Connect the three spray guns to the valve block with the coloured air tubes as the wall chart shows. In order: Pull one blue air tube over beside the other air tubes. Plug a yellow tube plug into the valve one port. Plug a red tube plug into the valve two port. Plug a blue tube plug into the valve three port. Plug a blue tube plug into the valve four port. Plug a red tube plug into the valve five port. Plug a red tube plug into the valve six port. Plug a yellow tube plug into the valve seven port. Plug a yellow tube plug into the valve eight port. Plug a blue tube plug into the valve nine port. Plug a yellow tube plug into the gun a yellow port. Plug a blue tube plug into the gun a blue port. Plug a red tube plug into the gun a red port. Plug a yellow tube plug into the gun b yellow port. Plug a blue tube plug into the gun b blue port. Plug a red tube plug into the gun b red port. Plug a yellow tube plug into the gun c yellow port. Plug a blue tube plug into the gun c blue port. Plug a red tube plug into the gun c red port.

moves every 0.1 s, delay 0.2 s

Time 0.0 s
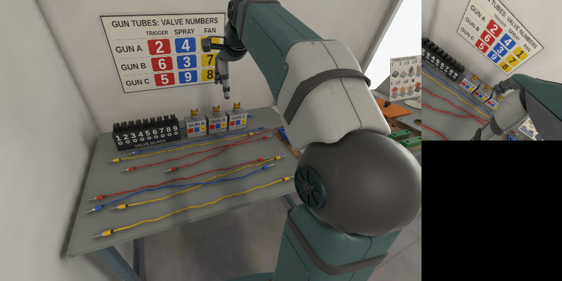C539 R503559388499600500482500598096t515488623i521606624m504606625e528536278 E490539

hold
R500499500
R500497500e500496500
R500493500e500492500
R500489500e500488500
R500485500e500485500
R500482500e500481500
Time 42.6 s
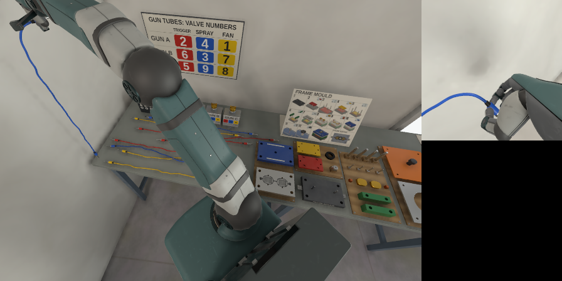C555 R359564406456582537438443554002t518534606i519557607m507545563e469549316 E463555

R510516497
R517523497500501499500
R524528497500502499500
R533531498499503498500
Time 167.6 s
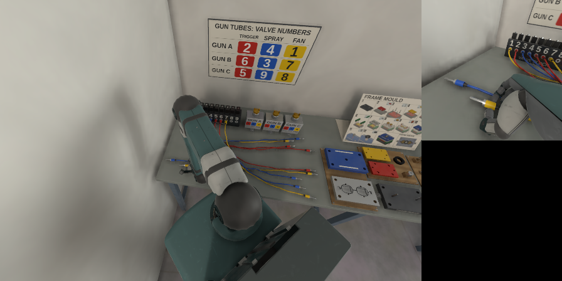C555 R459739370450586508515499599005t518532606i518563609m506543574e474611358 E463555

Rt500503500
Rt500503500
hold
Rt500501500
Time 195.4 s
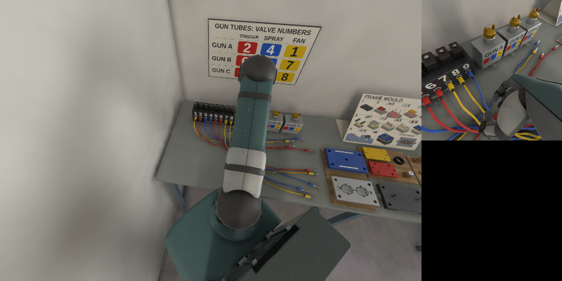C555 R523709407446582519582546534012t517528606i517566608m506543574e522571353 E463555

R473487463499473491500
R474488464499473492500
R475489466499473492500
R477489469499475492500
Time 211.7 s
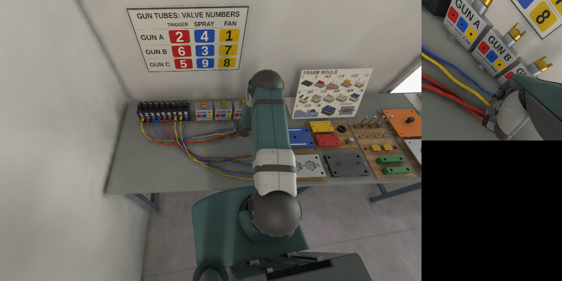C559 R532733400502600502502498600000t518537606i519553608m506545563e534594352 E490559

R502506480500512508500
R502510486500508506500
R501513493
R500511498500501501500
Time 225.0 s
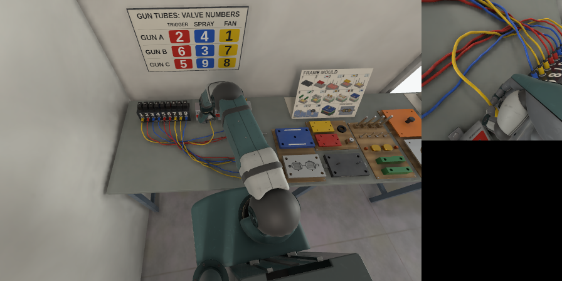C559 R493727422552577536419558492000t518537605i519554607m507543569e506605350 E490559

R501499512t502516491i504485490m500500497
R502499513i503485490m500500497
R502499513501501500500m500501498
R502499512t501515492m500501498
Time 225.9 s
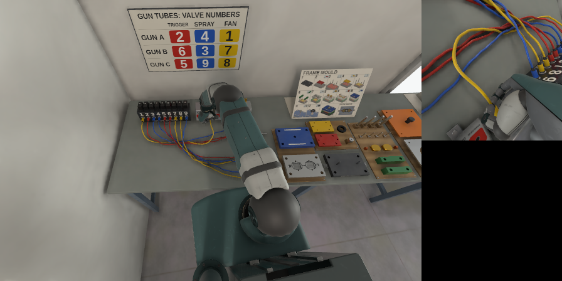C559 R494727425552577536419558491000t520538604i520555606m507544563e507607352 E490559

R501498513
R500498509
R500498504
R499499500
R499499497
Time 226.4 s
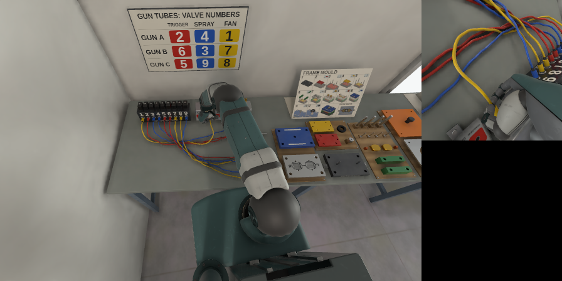C559 R493727424552577537419558492000t520539604i520555606m507544563e506606351 E490559

R498499496500500500500
hold
hold
hold
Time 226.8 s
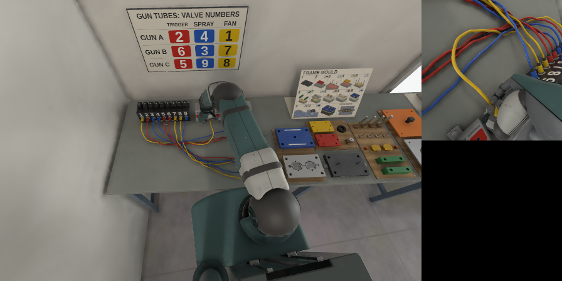C559 R493727422552577537419558492000t519538605i519555607m507544563e506605350 E490559

R500500499t501513493i503486491m500500501
R500500500t500504497i501495496m500500505
Rt499494501i499507499m500499509
R499499499t499490503i499511500m500500506
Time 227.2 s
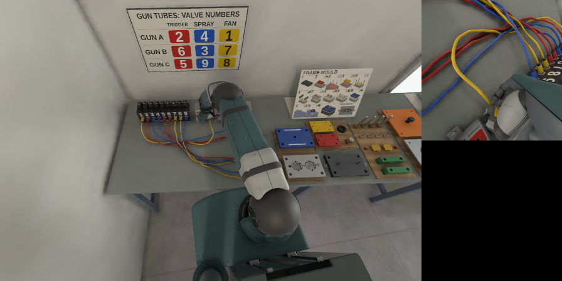C559 R493727423552577537419558492000t519538605i519555608m507544564e506605350 E490559

R495491494t498489504i498511501m500500503
R491482488501501501500t499493501i499506501m500500502
R495473476503507503500t500498499m500500504
R503471466504513506500
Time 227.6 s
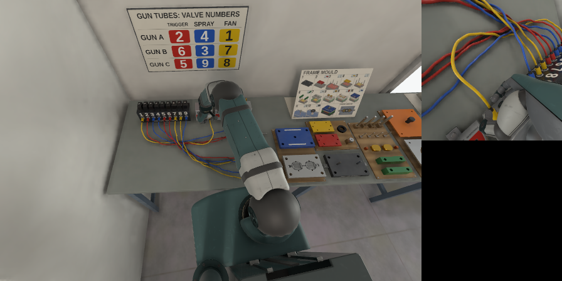C559 R491723420551577537419558492013t517527608i517566608m507544571e505600349 E490559

R518480460504519507500t500501499
R531492459504522508500
R538499460504523508500
R540501461504522508500
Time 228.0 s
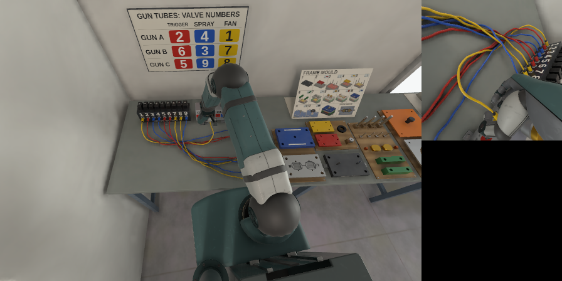C559 R497715405552580529414549517013t517527606i517567608m507544574e508582345 E490559

R541502460504523508500
R541502460504523508500
R542502461505524508500
R542502461505525508500
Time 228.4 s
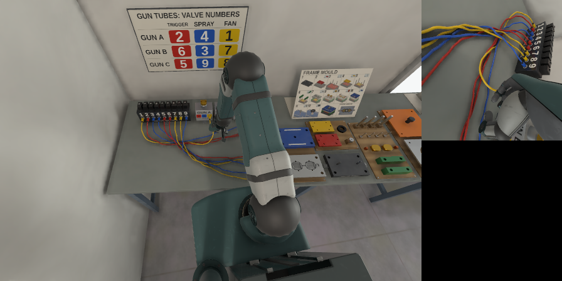C559 R513716388550585518420537547012t517528606i517567608m507544574e516575344 E490559

R542501461505526509500
R542502460505526509500
R543502460506527508500
R543502461506527508500
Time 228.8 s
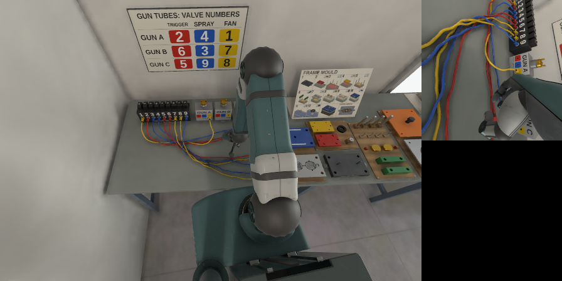C559 R529717371543590507439523576012t517528606i517567608m507544574e527573344 E490559

R542503463507528508500
R541507462507528508500
R537513461507526507500
R531518462506524506500
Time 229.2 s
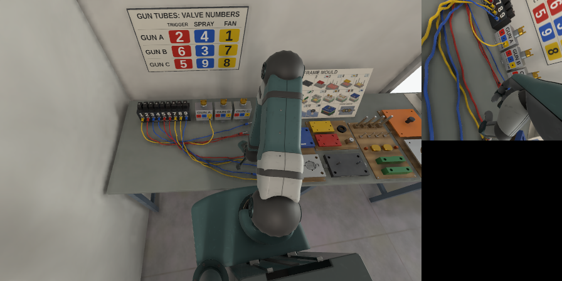C559 R545718355532595501473508596012t517528606i517567608m507544574e543579346 E490559

R523517468504518504500
R515512477503512502500
R507506487502506501500
R503502495
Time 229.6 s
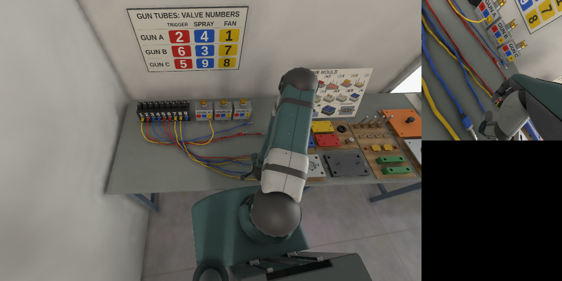C559 R554725341526597500499501600012t517528606i517567608m507544574e556592348 E490559

hold
hold
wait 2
R499506500500499500500
R498511499500498499500
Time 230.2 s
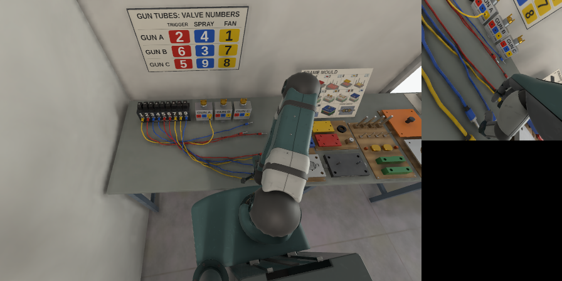C559 R555725340525597500501500600012t517528606i517567608m507544574e558594347 E490559

R498513498
R498512498500498499500
R498512498
R498513498
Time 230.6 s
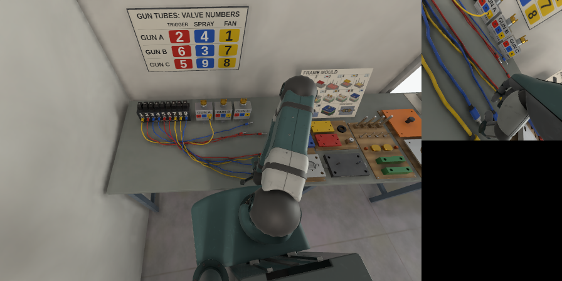C559 R555729340526596500499500600012t517528606i517567608m507544574e558600349 E490559

R499513499
R499512500
R499511501500499500500
R499509502
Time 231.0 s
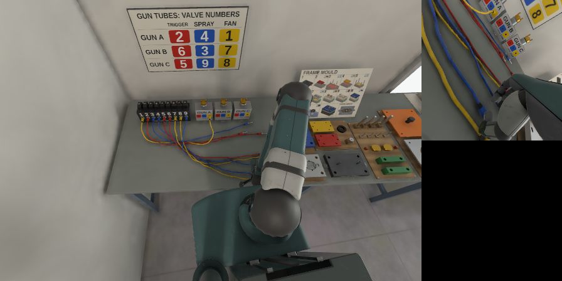C559 R554735339527596500498500600012t517528606i517567608m507544574e557606350 E490559

R500506502
hold
hold
Rt501505500i501495500
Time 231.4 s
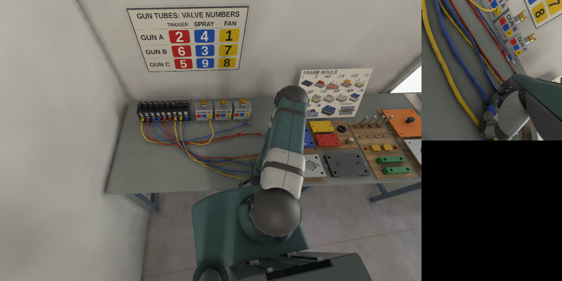C559 R554738340527596500497500600012t517528606i517566608m507544574e557608350 E490559

hold
Rt500504500i500495500
Ri500495500
Rt500502500i500495500
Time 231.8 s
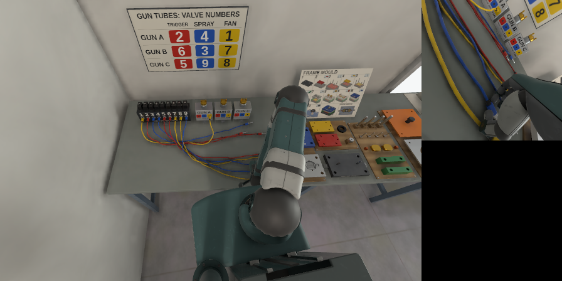C559 R554738340527596500497500600007t518531606i518562608m507544574e557608350 E490559

Rt500502500i500495500
Rt500500499i500499499
Rt501504498i501495498m500500498
R500501500t501508496i501492496m500500497
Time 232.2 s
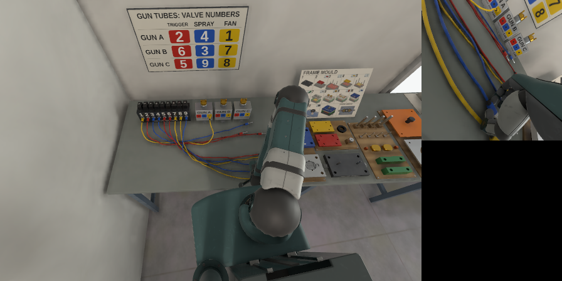C559 R554738340527596500497500600004t517532607i518558608m507544574e557608350 E490559

Rt502509496i502492496m500500497
Ri501492496m500500497
Rt501508496m500500497
Rm500500497
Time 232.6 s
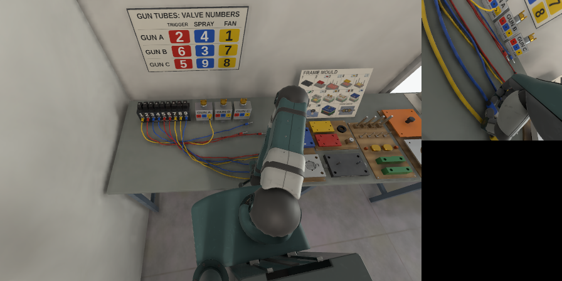C559 R554738340527596500497500600002t517533606i519557607m507544571e557608350 E490559

Rt501508496m500500497
hold
Ri502491496m500500497
hold
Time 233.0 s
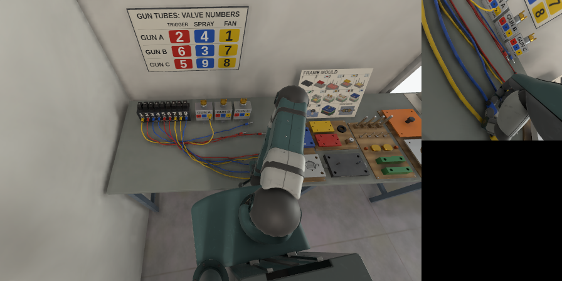C559 R554738340527596500497500600002t517534606i518557607m507544567e557608350 E490559

Rm500500497
hold
R500499500t501510495i501490495m500501498
R501491501t502514493i502487492
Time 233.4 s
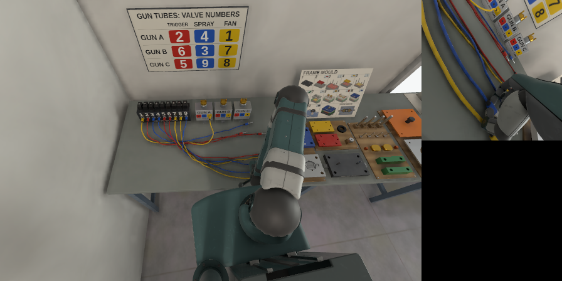C559 R554738340527596501497500600001t517534606i519557608m507544564e557608350 E490559

R501481504499499499500i502486492
R503469511497496498500t502513493i503487493
R503462519495493497500t501508496i501491496m500500499
R496464527493488496500i501492496
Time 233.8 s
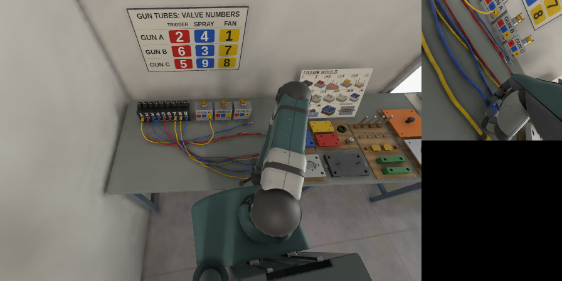C559 R554730342528596499495502600002t517534606i519557608m507545563e556598349 E490559

R486472531492482495500t501507497i501493496
R475483532492478495500
R467493530492477495500
R463499529492477495500t502508496i502491495
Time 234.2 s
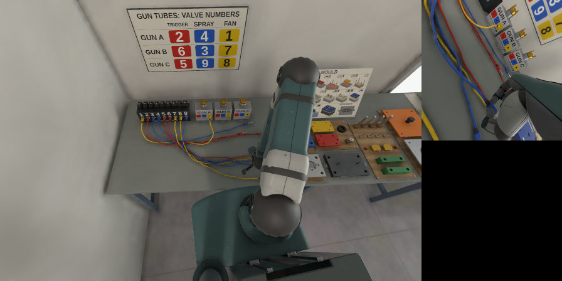C559 R550719354535594497472514595002t517534607i518557608m507545562e546577345 E490559

R461500529493477495500t502510495i502490494
R459500529493477495500t501511494i502489493
R458499530493477495500t502513494i503488493
R457499531493477494500t502514493i503487492
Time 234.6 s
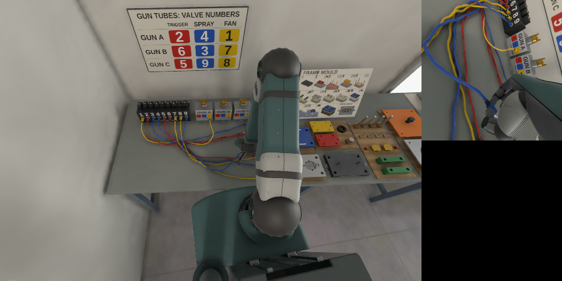C559 R535718366543590500444527579002t517534606i518557608m507545562e531574345 E490559

R456499532493476494500t502515492i503486491
R454500532493477494500
R453500532493477494500
R454500532493477494500
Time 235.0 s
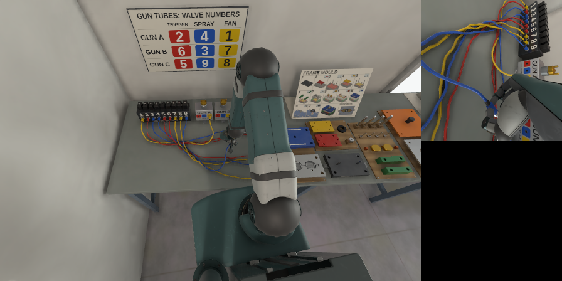C559 R518718379550587507424539552001t516534606i519557608m507545562e519574344 E490559

R454500532493478494500
R454499533494479494500
R454500533494479495500
R455501533494479495500
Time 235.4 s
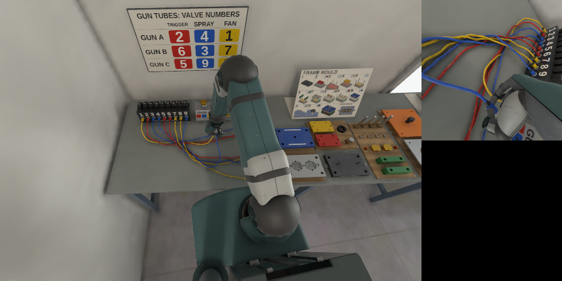C559 R499718393554583515416550521001t516534606i519557608m507545562e508580344 E490559

R459504533494480495500
R473513533495485496500
R489522531496491497500
R501523523497496498500
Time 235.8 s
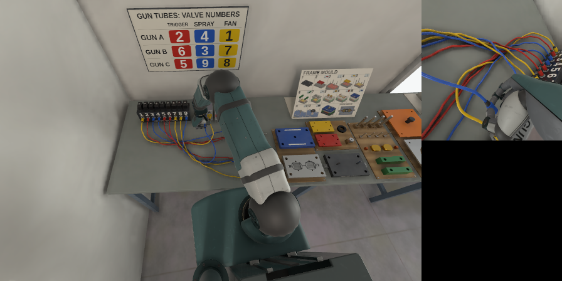C559 R484720408555581522418557494001t516534606i519557608m507545562e500595347 E490559

R505517515
R504508507
Rt504514493
R500500501t504510495i502489494
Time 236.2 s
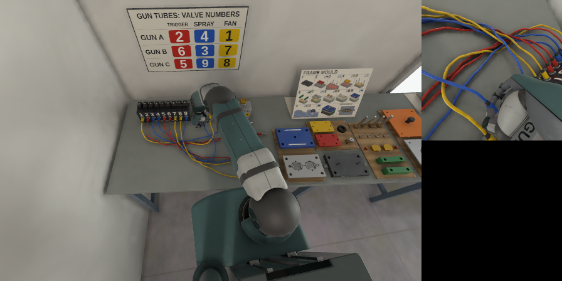C559 R484727414555580522420559489001t516534606i519557608m507545562e501608349 E490559

Rt503506497i501493496
R500500500
Ri498493496
hold
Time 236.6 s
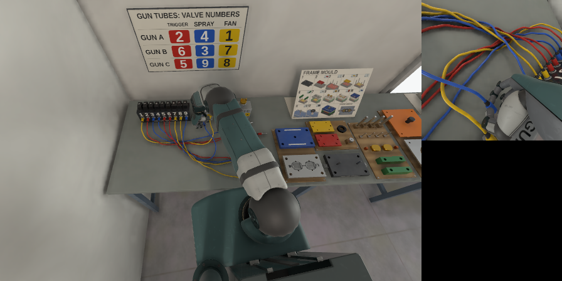C559 R484727415555580522420558489002t517534606i520557608m507545562e501608349 E490559

R500499501502501501500
R500499503505504502500
R500498503506506503500
R500498504507506504500
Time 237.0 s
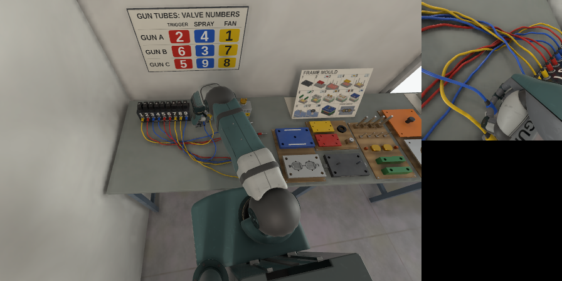C559 R484727415555580523419558493002t518534606i519557608m507545562e501607349 E490559

R500498505506505503500
R500499507505504503500
R500499508
R500500509
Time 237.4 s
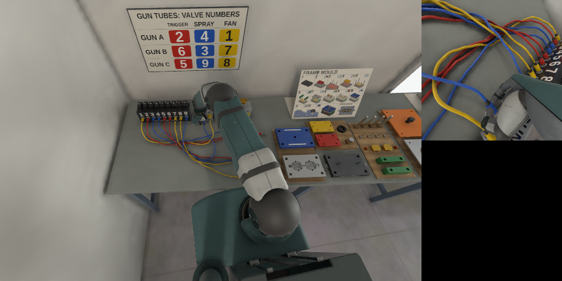C559 R484726418553581526416554504002t518534606i519557608m507545562e501604349 E490559

R500500507500500500500
Rt500508496i501492495
Rt500510496i502491495
Rt499511494i502489494
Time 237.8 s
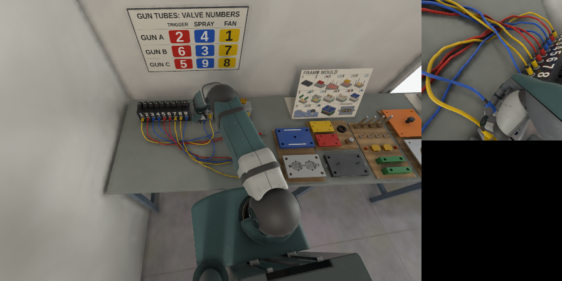C559 R484727420553581526416554505002t520534606i518557608m507545562e502606349 E490559

Rt500513493i503488493
R500499498t500515492i503486492
R500499495
R500500492t500514493i503487492
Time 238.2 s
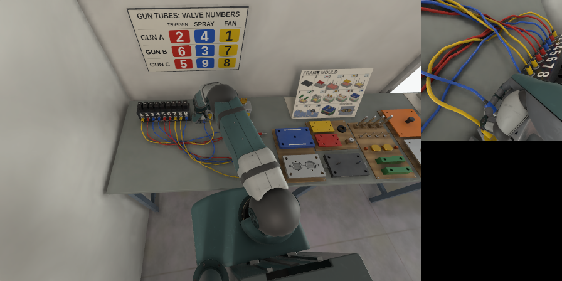C559 R484726420553581527416553505002t520534606i518556608m507545562e502605349 E490559

R500500491t500509496i502491495
R500500493t499506497i501493496
hold
hold
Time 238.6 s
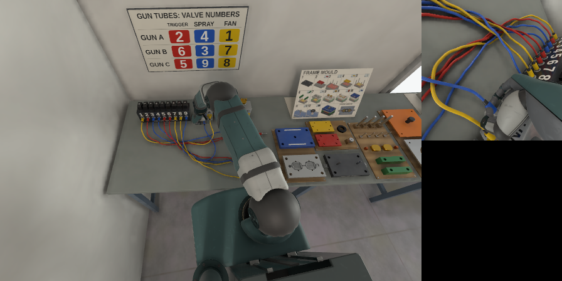C559 R484726417553581527416553505002t519534607i518557608m507545562e501603349 E490559

hold
R500501501496501499500
R500502502493501498500
R500502503491501497500
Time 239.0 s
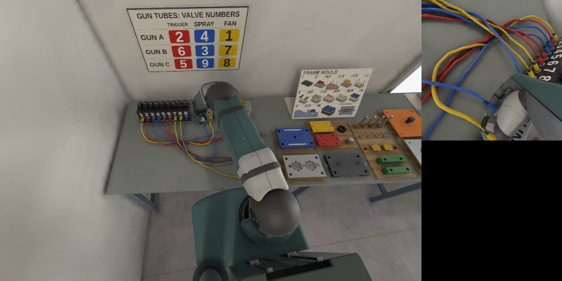C559 R484726417553581525416554504002t518534606i518557608m507545562e501604349 E490559

R501501505491501497500
R501500507494501498500t501507496i502492495
R501500508
R500500506t500506497i501493496
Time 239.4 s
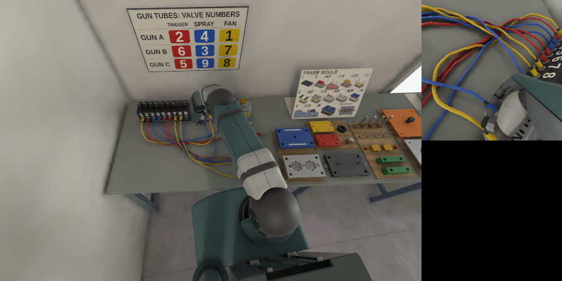C559 R484727418557581515418557499002t518534606i518557608m507545562e502612349 E490559

Ri501493496
Rt500507497i501492495
Rt501506497
hold
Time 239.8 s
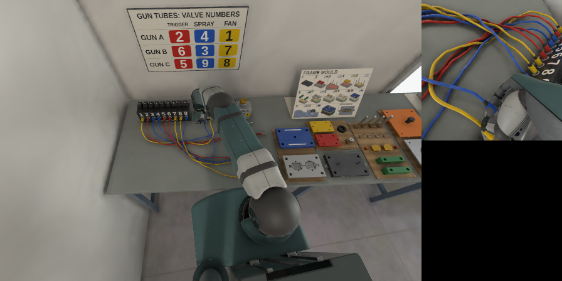C559 R484727420557581515418557499002t517534606i518557608m507545562e502614350 E490559

hold
R500499500503498501500
R500499501506495502500
R500498500508494502500
R499498500509494502500
R499498500509494502500t501508497i502491495
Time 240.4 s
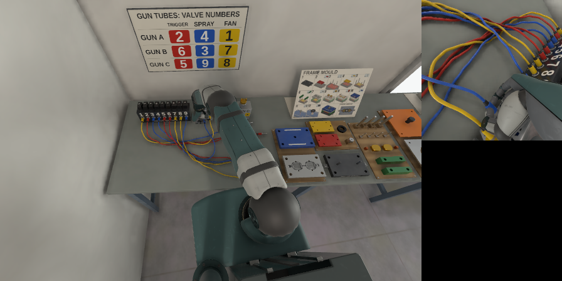C559 R484727420555581522417556498002t517534606i518557608m507545562e502610349 E490559

R499498501508494501500t501509496i502489494
R499498501505496501500t501511495i502488493
Rt501510495
R500499500t502511494i503488492
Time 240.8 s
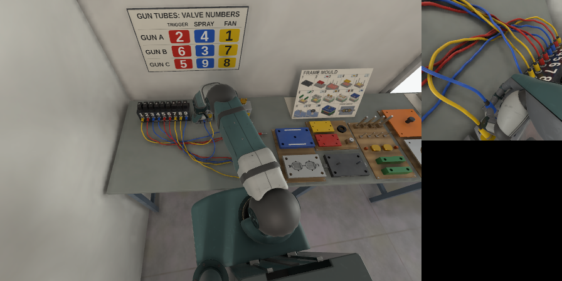C559 R484726421551579535416555498002t517534607i518557609m507545562e502604349 E490559

Rt501512493i503487491
Rt502516491i504484489m500500501
Rt503521487i505479484
Rt503522486
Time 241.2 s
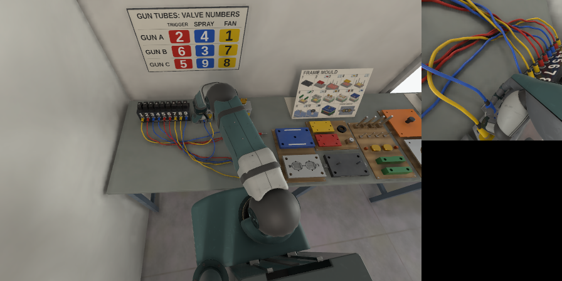C559 R484726421551578536416555498002t517534607i518557609m507545562e502604349 E490559

R500499503t503523486i505478483
R500499507
R500499510501500500500
R500499511
hold
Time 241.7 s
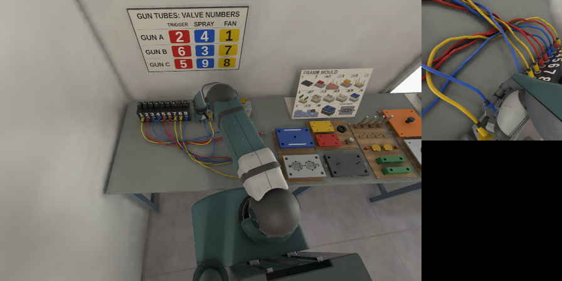C559 R484726422551578536416555498002t518534607i519557609m507545563e502606349 E490559

R500498505
hold
hold
R500498502t501513493i502486492
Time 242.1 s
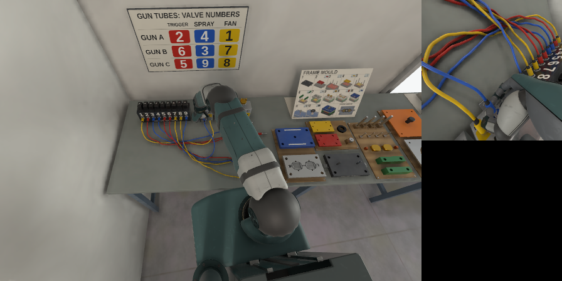C559 R484727424551578536416555498002t518534607i519557609m507545563e502607350 E490559

R500498500t500501499i500498499
R500499499500500500500t500498500i500502500
Rt500495501i499504499
R501501496t500496501
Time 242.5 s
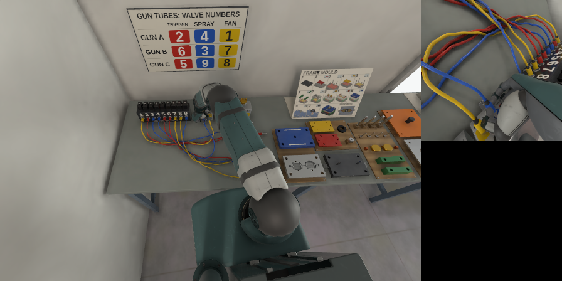C559 R484726424550578537416555498003t518533607i519558609m507545563e502606349 E490559

R500502491t500499500i500502500
R500502489t500502499i500502500m500499504
R501502490m500500506
R501501494i499501499m500500506
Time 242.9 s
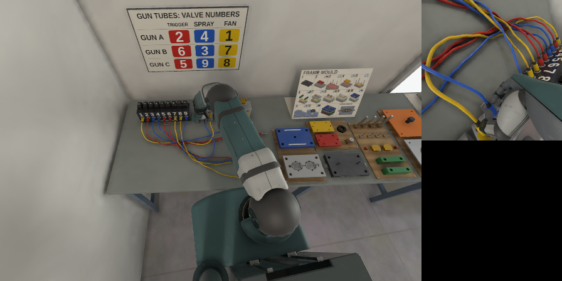C559 R484727421550578536416555498007t518530607i519561608m507545564e501604349 E490559

Rm499500506
Rm499499505
Rt499505500i500495500m500499504
R501500500
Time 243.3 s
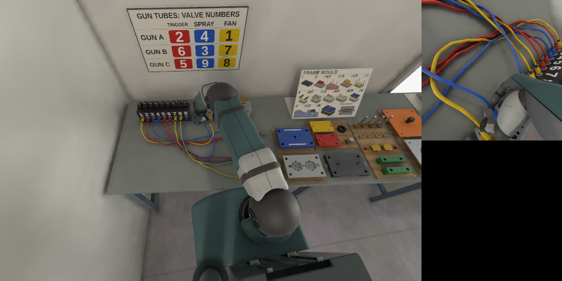C559 R484727419550578536416555498006t518532607i518563608m506544572e501603349 E490559

Rt500504500m500500501
Rt500497500i500495500
Ri500495500
Ri501495500
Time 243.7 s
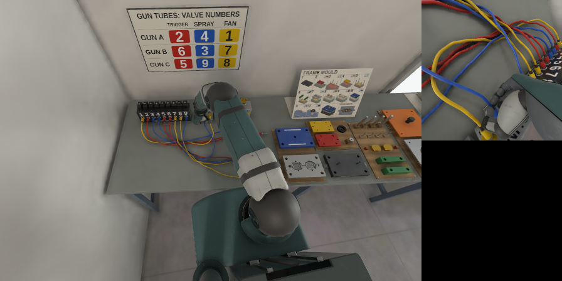C559 R484727419550578536416555498000t518535607i518557608m506543574e501603349 E490559

Rt500502498i500498498
Rt501510495i501493495m500500498
Rt502516492i503488491m500500497
Rt502517491i503485490m500500497
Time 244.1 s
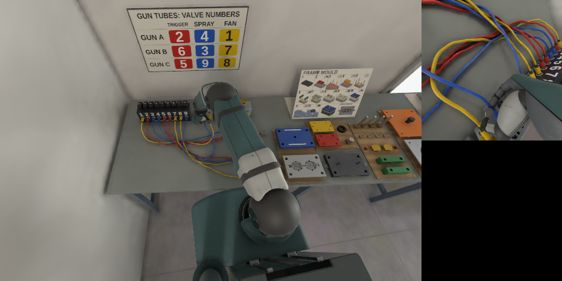C559 R484727419550578536416555498000t517534605i519554607m506543573e501604349 E490559

Rm500500497
Rt502516491i503484490m500500497
Rm500500497
R501499505t502517490i503484489m500500497
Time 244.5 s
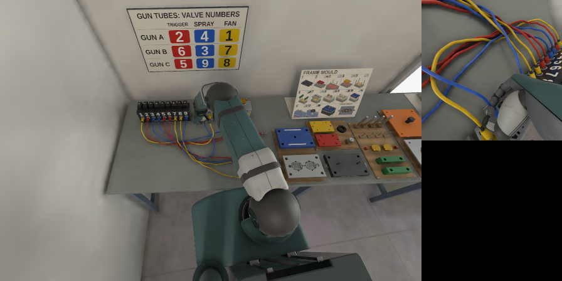C559 R484727419550578536416555498000t518536605i519553607m506543569e501604349 E490559

R502499510
R502499514i503484489m500500497
R501499517
R501498519
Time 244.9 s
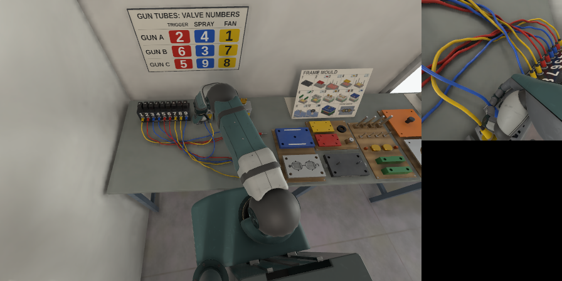C559 R485727421551578536417555498000t518537605i519553607m506543566e502605350 E490559

R501498520t501516492m500501498
hold
hold
hold
